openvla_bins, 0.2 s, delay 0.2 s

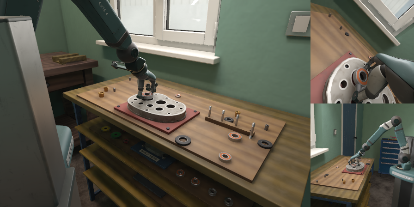R -34 -28 855, -1 91 41, 65 -31 69, 30, tips 15 16 110, 16 77 109, 6 45 62. Base. Camera 385, 1 -91 -41

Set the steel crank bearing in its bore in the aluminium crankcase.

128 129 129 128 128 128 39 128 128 128 128 128 128 128 128 128 128 128 128
